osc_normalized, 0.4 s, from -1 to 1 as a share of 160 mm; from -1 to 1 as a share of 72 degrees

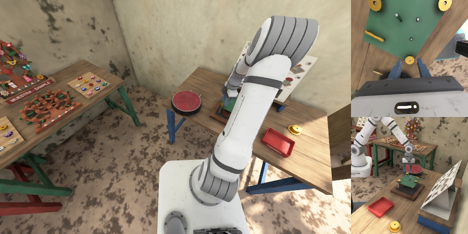R 533 -207 156, 0 0 -100, -100 5 0, 42. Base. Camera -4 147 740, 58 -2 -81, -4 -100 0

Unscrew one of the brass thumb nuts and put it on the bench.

[0.002, 0.021, -0.158, 0.000, 0.000, 0.000, 0.24, 0.000, 0.000, 0.000]
